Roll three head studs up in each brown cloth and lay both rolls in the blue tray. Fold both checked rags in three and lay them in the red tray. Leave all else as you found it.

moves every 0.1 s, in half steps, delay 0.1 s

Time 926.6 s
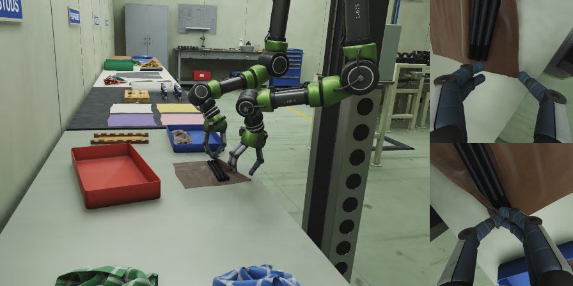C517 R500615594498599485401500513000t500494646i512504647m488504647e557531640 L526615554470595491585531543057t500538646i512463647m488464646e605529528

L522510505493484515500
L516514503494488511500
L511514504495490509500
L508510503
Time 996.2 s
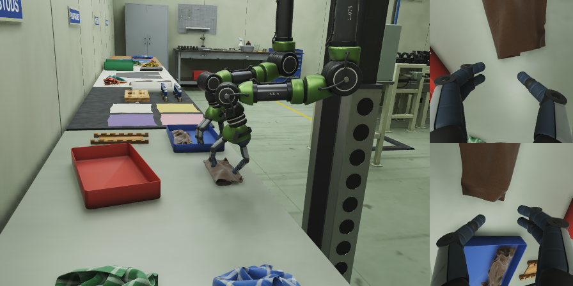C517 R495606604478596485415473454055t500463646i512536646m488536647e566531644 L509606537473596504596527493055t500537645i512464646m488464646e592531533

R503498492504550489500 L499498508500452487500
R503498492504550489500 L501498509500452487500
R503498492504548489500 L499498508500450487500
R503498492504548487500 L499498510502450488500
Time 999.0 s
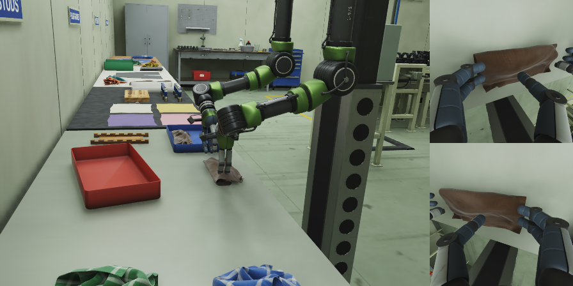C517 R498610593511593464472537589055t500463646i512536646m488536647e565531642 L508608550495593536489463592056t500537645i512464646m488464646e590531535

L501500503
R503500499498504499500 L502500501502496501500
R502500501
hold
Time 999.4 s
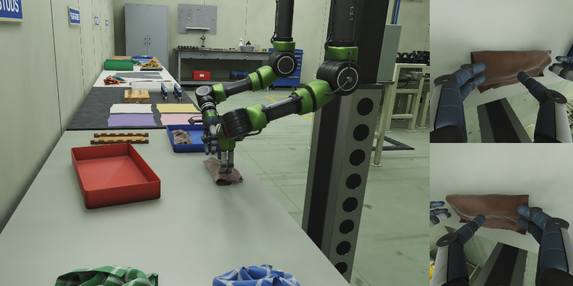C517 R498610592510591460481541589055t500463646i512536646m488536647e567531642 L508609551492592539481460590056t500537645i512464646m488464646e592531535

L502498501
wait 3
L503498503
hold
hold
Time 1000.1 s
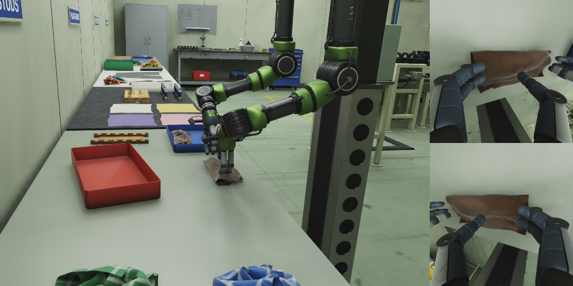C517 R498610592509591460481541589055t500463646i512536646m488536647e567531642 L508609551492591540481460589056t500537645i512464646m488464646e592531535

hold
hold
R502502501 L502502501
R502504501 L502506501
R500508500 L500510500
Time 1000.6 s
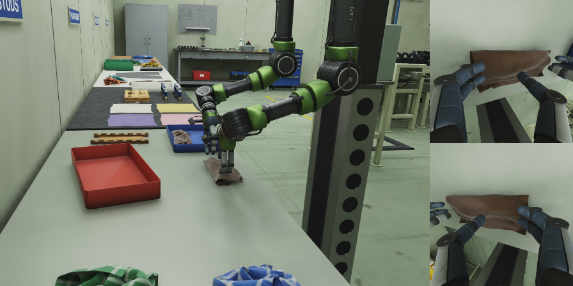C517 R498611592509591460481541589055t500463646i512536646m488536647e567531642 L508609551492591540481460589056t500537645i512464646m488464646e592531536

R501510498 L500514500
R501514498 L500516500
R503514499 L502518501
R502514501 L502518501
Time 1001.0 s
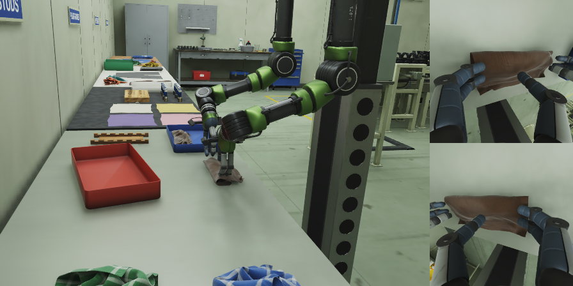C517 R498612592509591460481541589055t500463646i512536646m488536647e566531642 L507611551491591540481460589056t500537645i512464646m488464646e591531535

R502514501501500503500 L502518501
R502514501 L502518501
R502514501 L500518500
R500512500 L502516501500498500500
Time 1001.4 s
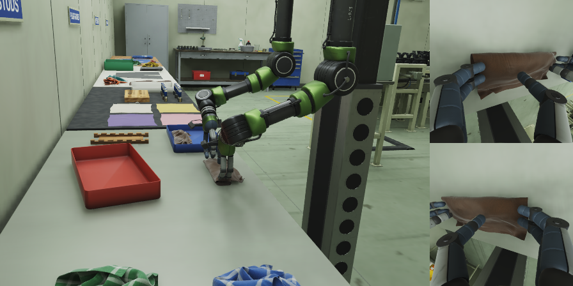C517 R498614592509591460481541589055t500463646i512536646m488536647e566531642 L507614551491591540481459589056t500537645i512464646m488464646e590531535

R500510500 L500512500
hold
hold
hold
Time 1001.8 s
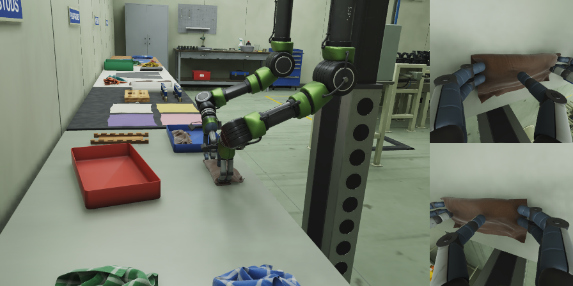C517 R498616592509591460481541589055t500463646i512536646m488536647e565531642 L507616551491591540480459589056t500537645i512464646m488464646e589531535

R502500501
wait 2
R502500501 L502500501
R502502501 L502502501
R502504501
R502506501 L502502501
R502506501 L502502501
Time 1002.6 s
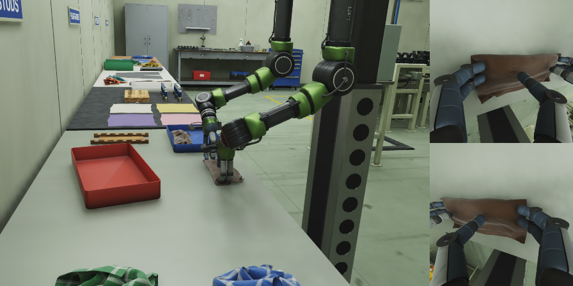C517 R498617592508591460481541589055t500463646i512536646m488536647e564531642 L507616551491591540480459589055t500537645i512464646m488464646e589531534

R502506501
R502506501 L502502501
R503508499
L502502501
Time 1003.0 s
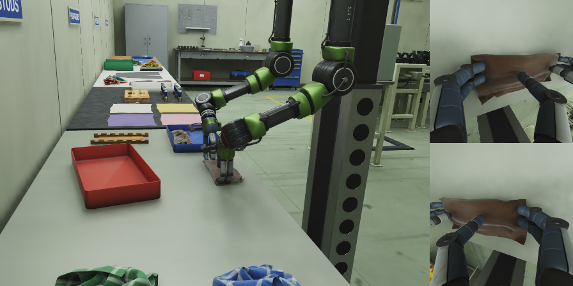C517 R498618592508591460481540589054t500463646i512535646m488534646e564531642 L507617551491591540480459589055t500537645i512464646m488464646e588531534

Rm500503501
Ri500502501
Ri500503501m500504501
Rm500505501
Ri500504501 Li500499500
Rm500506501
hold
R504502499i500505502m500507501 L499500502i500499501
R505502497 L499500504
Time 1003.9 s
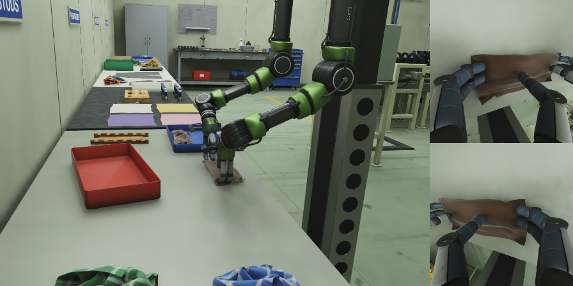C517 R498618592508592461481540590054t500463646i512534646m488534646e564531642 L507617551491591539480460589055t500537645i512464646m488464646e588531534

R506500496498498499500m500507501 L500502506m500499501
Ri500505501 L500502506i500499500
R506500496 L500502506502502501500
R505500497497500497500 L500502506i500499500
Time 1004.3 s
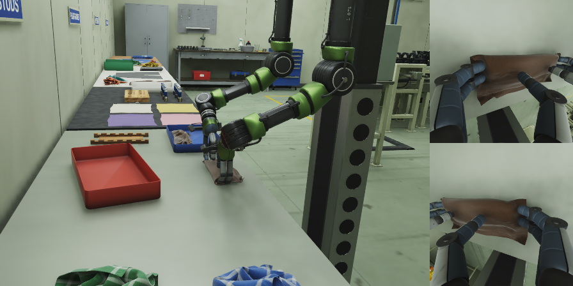C517 R498617591508592461480540589056t500463646i512536647m488537647e564531642 L507617552491591539480460589056t500537645i512464647m488464647e588531534

Lm500500499
Ri500503500
R504502499498500499500i500502500m500502501
Lm500499500
Ri500501500m500501501
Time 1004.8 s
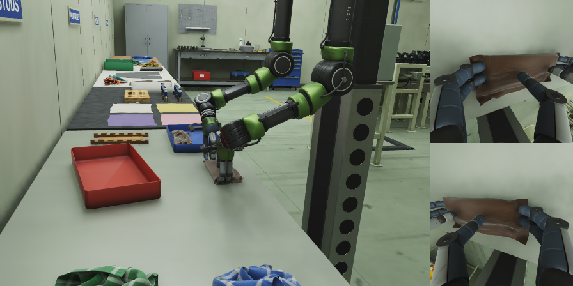C517 R498617591509591460480541589058t500463646i512538647m488538647e564531642 L507617552491591540481459589056t500537645i512464647m488464646e588531534

Rm500501500
R503504499m500501500 L501500503
R504504495i500500499m500500499 L500500506500500500500
R505502491 L501500511
R506502489 L500500513m500499501
R506502489i500499500m500500501 L500500513i500501500
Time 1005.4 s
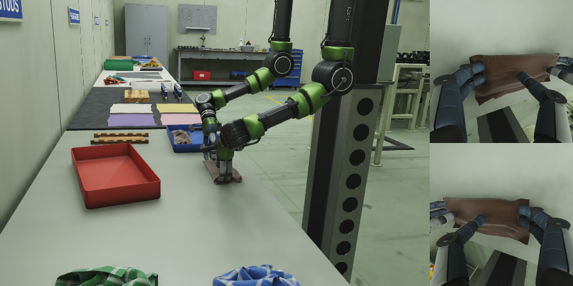C517 R498617590509591460480541589057t500463646i512537646m488538646e564531642 L507617553491591540481459589056t500537645i512463647m488464646e588531534

R506502489m500499501 L500500513m500500501
R506502489 L500502513
R506502489i500498501m500497501 L500502513i500503500
Ri500496501 Li500505500
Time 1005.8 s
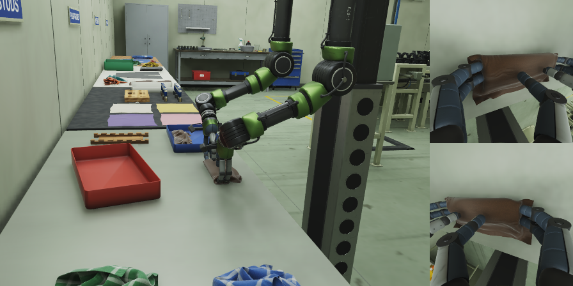C517 R498617589509591460480541589059t500463646i512539646m488540646e564531642 L507617554492592539481460590059t500537645i512460647m488461647e588531534

Rm500494500 Li500507500m500504500
Ri500493500m500492500 Li500508500m500505500
R506504494m500491500 L499504508i500510500m500506500
R507504492i500492499m500490500 Li500511500m500507500
Ri500491499m500489500 L501504511i500512500m500508500
R505504491i500490499m500488500 Li500513500m500509500
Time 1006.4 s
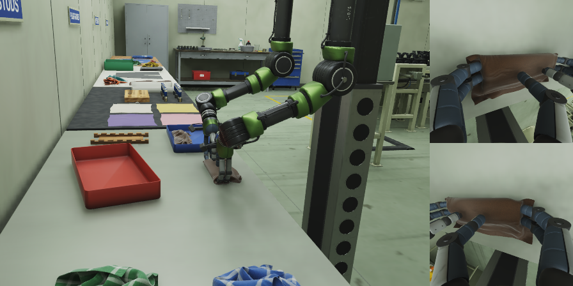C517 R499617588509592461480540590060t500463646i512541647m488541647e564531642 L506617555492592538480461590061t500537645i512459647m488460647e588531534

Ri500489499m500487500 Li500514499
R505504491i500488499m500486499 Li500515499m500511499
Ri500487499m500485499 Li500516499m500512499
Ri500486499m500484499 Li500517498m500513499
Ri500485499m500483499 Li500518498
Rm500482499 Li500519498m500514499
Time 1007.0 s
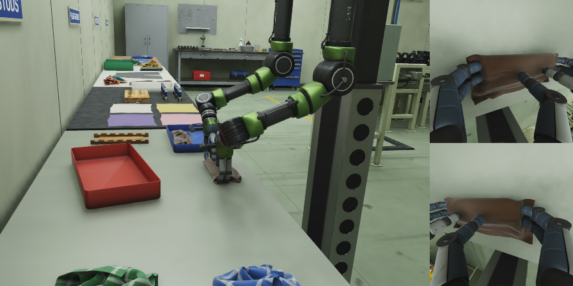C517 R498617588509592461480539590060t500463646i512540647m488541647e564531642 L506617555492592538480461590060t500537645i512459646m488460646e588531534

Ri500484499m500481499 Li500520498m500515499
Ri500483498m500480498
Ri500483498m500480498 L501500511i500521498m500516499
R508500490i500482498m500479498 L501498511i500522498m500516499
R508496490m500478498 L501496511i500523498m500517499
R506492489i500481498 L501492511i500523497
R506490489i500481497m500477497 L501490511i500524497m500518498
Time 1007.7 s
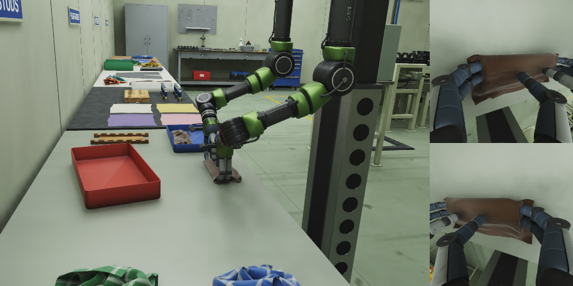C517 R499617588509592462480539590059t500463646i512539647m488540647e564531642 L506617555492592538480461590060t500537645i512459647m488460647e589531534

R505488491i500480497m500476497 L501488511i500525496m500519497
R505488491m500475496 L501488511i500526496m500520497
R505488491i500480497m500475496 L501488511
R505488491i500480496m500475495 L501490511i500526495m500521497
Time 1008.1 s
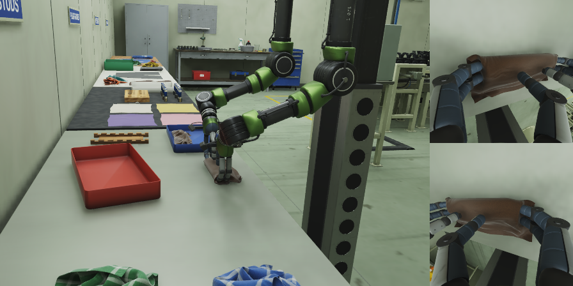C517 R498615588509592461480540590058t500463646i512538647m488539647e565531642 L506615555492592538480461590058t500537645i512463647m488461647e590531535

R505490491m500476495 L499490510
R504492493i500503501 Li500508497m500522496
R503494491i500513503 L499492508i500499500m500523496
R505496491i500514503 Li500495501
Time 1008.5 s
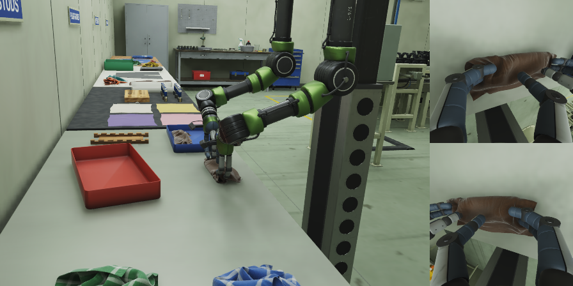C517 R499614588509592461480540589049t500463646i512521644m488538647e565531642 L506614555492592539481460590048t500537645i512484643m488460647e590531535

Ri500510501m500506501 L502498507i500485503m500498500
R503498497m500517504 L501498504i500483503m500486502
R504498495m500518504 L500500506i500486503m500485503
R503500492 L500500506i500492501m500490502
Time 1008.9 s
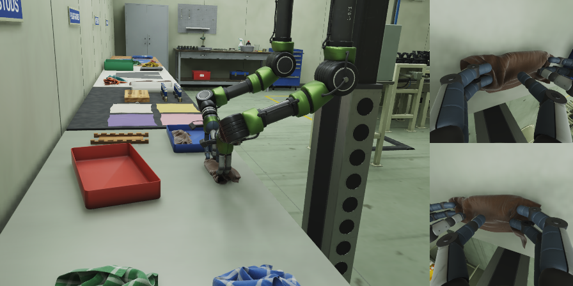C517 R499614587509591460480541589049t500463646i512535647m488525645e566531642 L506614556492591540481459589046t500537645i512472645m488474645e590531535

Rm500505500 L500500506m500495501
hold
R503498499
Rm500501500
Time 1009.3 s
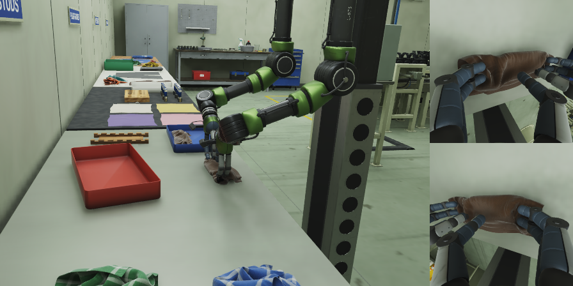C517 R499614586509591460480541589055t500463646i512536646m488535647e565531642 L506614557492591540481459589055t500537645i512465647m488465647e590531534

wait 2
R502500501502500501500 L503500499
R501502504 L501502496
R501502511 L504502489500498500500
R498502518 L504500480
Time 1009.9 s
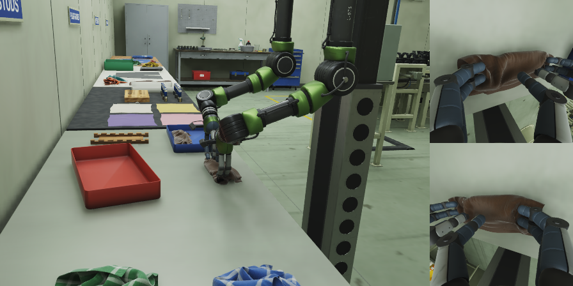C517 R499614586509591460480541589055t500463646i512536646m488536647e566531642 L506614557491591540481459589055t500537645i512465646m488465647e590531534

R496500524 L508500477
R496500526 L506500475i500499500
R496500526 L508500475
R496498526 L506498475
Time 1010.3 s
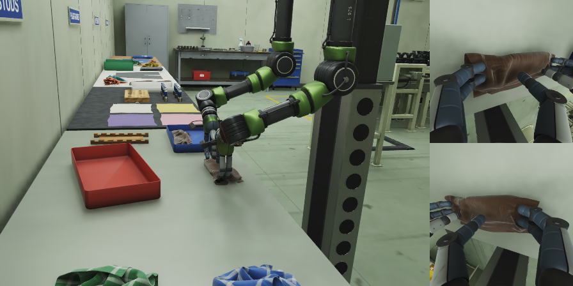C517 R499614589509591460480541589055t500463646i512536646m488536647e566531642 L507614554491591540480459589055t500537645i512465646m488465647e590531535

R496496526 L506496477
R496492526 L508492477
R496490524 L508490477
R497488522 L507486479
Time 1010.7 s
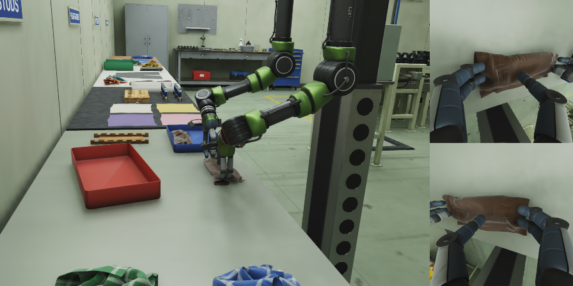C517 R498614593509591460480541589055t500463646i512536646m488536647e566531642 L507614550491591540480459589055t500537645i512464646m488465647e590531535

R499486521 L507486479
R498484518 L506484481
R498482518 L506482483
R499480516 L505480485
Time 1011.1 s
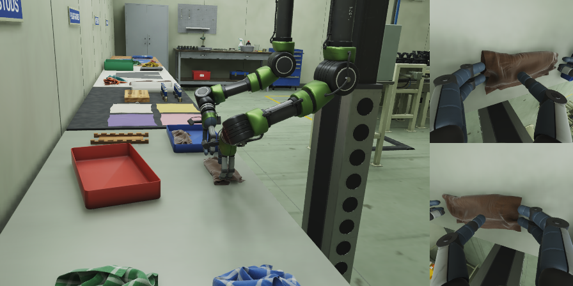C517 R497612596509591460480541589055t500463646i512536646m488536647e566531642 L508612547491591540480459589055t500537645i512464646m488465647e590531535

R499482515 L504482487
R498484512 L503486491
L503490492
hold
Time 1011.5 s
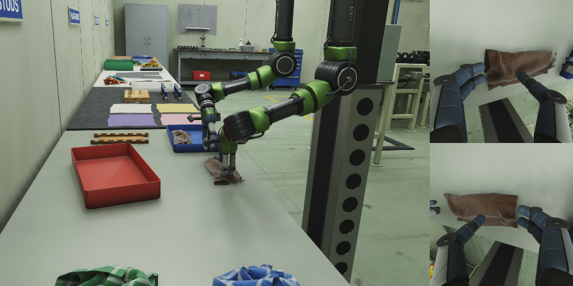C517 R497609599509591460480541589055t500463646i512536646m488536647e567531642 L509609545491591540480459589055t500537645i512464646m488465647e591531536

hold
R502498501 L502498501
hold
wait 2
R503498497503494503500t500504500i500496500m500496500 L502496494496504501500t500496500i500504500m500504500
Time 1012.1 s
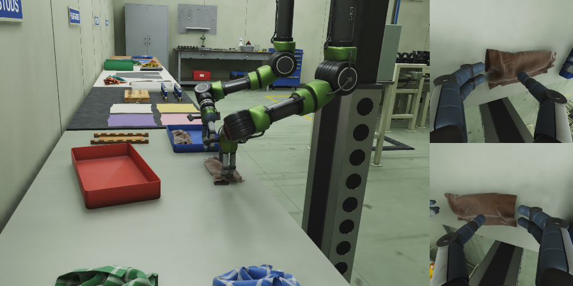C517 R496608599509591460480541589055t500463646i512536646m488536647e567531642 L509608544491591540480459589055t500537645i512464646m488465647e591531536

R506496494507486504500t500508500i500493500m500493500 L502494486493510502500t500495500i500510500m500505500
R508494488512476508500t500506499i500495499m500495499 L502490475487518500500i500505500m500505500
R512492483516468509500t500503500i500498500m500497500 L502488467483522501500t500496500i500505500m500505500
R515492480518462510500t500505500i500496500m500495500 L504486463479526499500t500495500i500504500m500505500
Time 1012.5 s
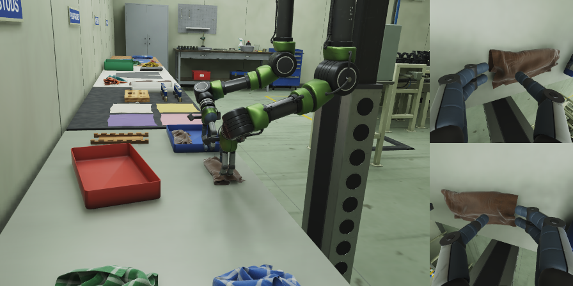C517 R497608598510594466470535589043t500470645i512531646m488530646e567531642 L509607541494593535487464592045t500532645i512471646m488470647e590531535

R518492478520458511500 L504486461479528499500m500504500
R520492479519458513500i500496500m500496500 L504486461479528499500
R520494479519458513500t500505499i500497500m500497500 L504486463479528501500t500491498i500507498m500508498
R520494479519458513500t500512496i500491498m500491498 L503486465477528501500t500498500i500502500m500503500
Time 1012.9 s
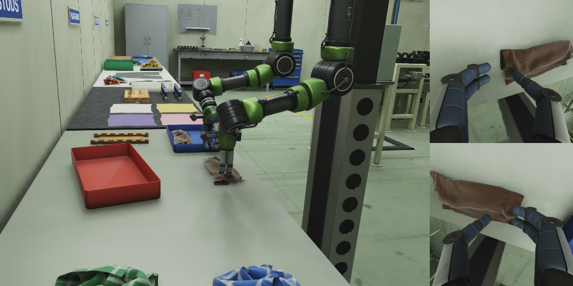C517 R500607595510597477452525584035t500474645i512527646m488526646e565531642 L509606536498596527499473596037t500528645i512474646m488474647e588531535

R520496477520458511500t500502500i500499500m500499500 L504488468477528501500t500501500i500499500m500499500
R522496478520458511500t500496502 L504488470477528499500t500503501i500497501
R523498476517458512500t500493502i500503501 L503490472479528499500t500502501
R523498476513456511500 L502490475480530502500
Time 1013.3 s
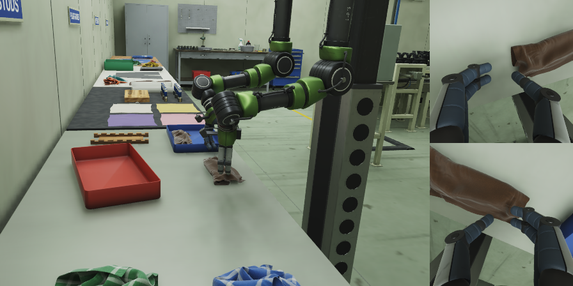C517 R503607591507599491430512571031t500476645i512525646m488524646e563531642 L510604530501599514515486598035t500527645i512475646m488474646e586531534

R525500477509454511500 L504492476481530506500
R526502477507454511500 L503494478484530510500
R529502476505454510500 L503494478485530512500
R530504474503454509500 L503494478485530512500
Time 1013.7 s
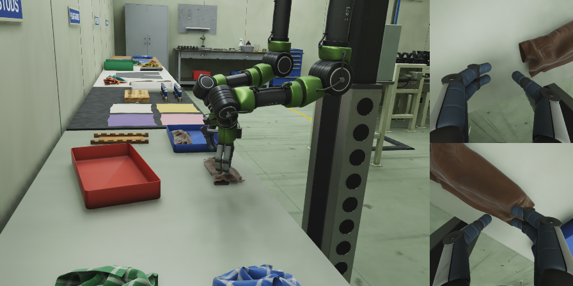C517 R506607588503600496416505555033t500474645i512525646m488524646e562531642 L510603526499600505529495595036t500527646i512475646m488474646e585531534

R532506475503454509500 L503494478485532512500
R532508475503454509500 L502494480487532513500
R532508475503454509500 L502494480487532513500
R532510475503452509500 L504494482487530513500
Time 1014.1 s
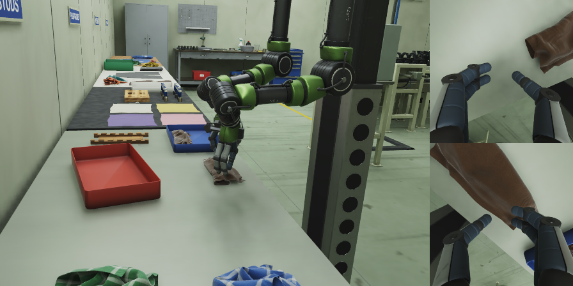C517 R511608584498600499404498529033t500474645i512525646m488524646e561531641 L510602522491600498547506588036t500527646i512475646m488474646e587531534

R531510477503452509500 L504494482487530513500
R531512477503452509500 L501496484485530512500
R529514476503454509500 L501496484485532512500
R527520475503456503500 L501496484485532512500
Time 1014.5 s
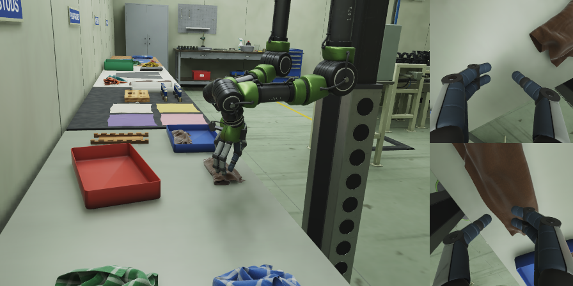C517 R515610580493600499400493507033t500474645i512525646m488524646e560531641 L510602519485599494558514580036t500527646i512475646m488474646e589531535

R525528475503460497500 L501496485487530513500
R522534478503464491500 L502498486487530513500
R516536482502470488500 L500498487487530513500
R509534490501478492500 L499498489487532513500
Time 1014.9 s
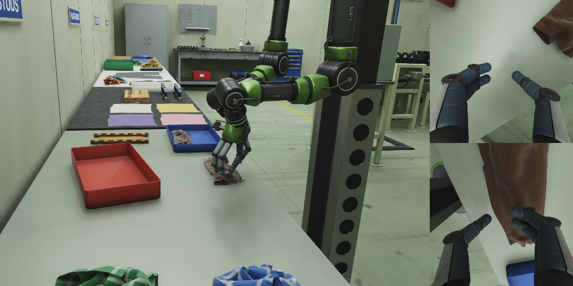C517 R519615576496600500401496483033t500474645i512525646m488524646e556531636 L509601516476597490571525566036t500527646i512475646m488474646e592531536

R505530497 L501496492487530513500
R503524499 L502498494488526511500
R504516501 L501498496491520510500
R504510501 L501498498494514506500
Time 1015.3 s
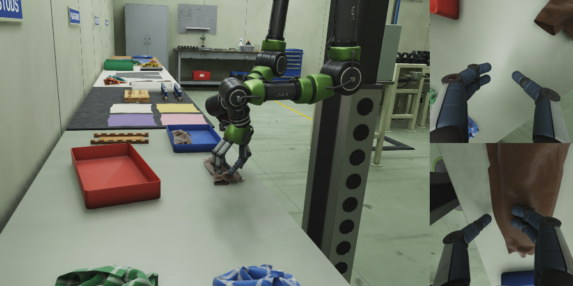C517 R519619575498600500402498478033t500474645i512525646m488524646e555531634 L509601515469594488577532555036t500527646i512475646m488474646e594531536

hold
hold
hold
hold
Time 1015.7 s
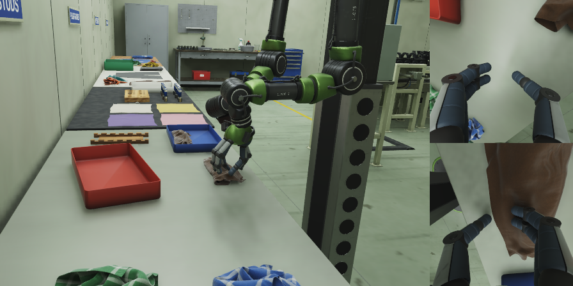C517 R519620575498600500402498478033t500474645i512525646m488524646e554531633 L509601515467594488579535550036t500527646i512475646m488474646e596531537

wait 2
R502502501
R500504500
R500506500
R499508502
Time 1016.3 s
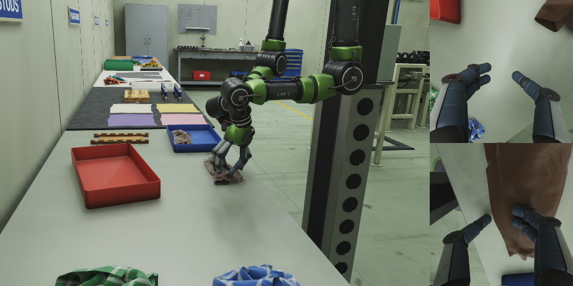C517 R519620575498600500402498478033t500474645i512525646m488524646e554531633 L509601515467594488579535550036t500527646i512475646m488474646e596531537

R501508503
R501508503
hold
hold
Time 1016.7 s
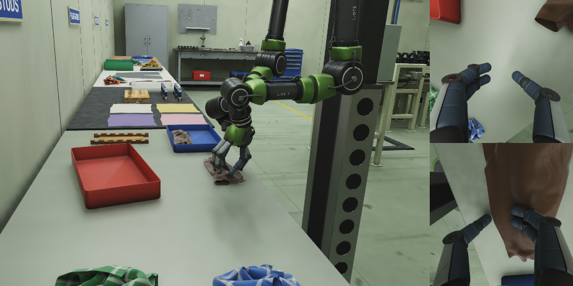C517 R519621575498600500402498478033t500474645i512525646m488524646e554530633 L509601515467594488579535550036t500527646i512475646m488474646e596531537

Rt500499501
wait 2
R501506503500500500500
hold
R501504503501502498500t500499501
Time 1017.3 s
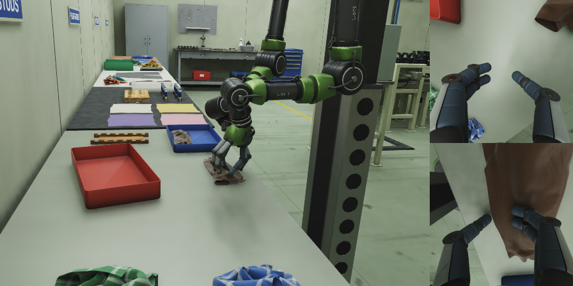C517 R519621575499600500402498478033t500474645i512525646m488524646e554530632 L509601515467594488579535550036t500527646i512475646m488474646e596531537

R501504503501502496500i500500501
hold
R502506501t500499501
Rm500501501
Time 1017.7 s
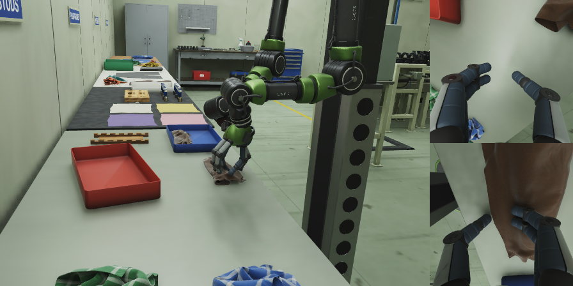C517 R519621575500600500402500479033t500474646i512524646m488524646e553530632 L509601515467594488579535550036t500527646i512475646m488474646e596531537

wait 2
Rm500502501
Ri500501501
Ri500502501
hold
R501506503t500506500i500495500m500495500
R499506502
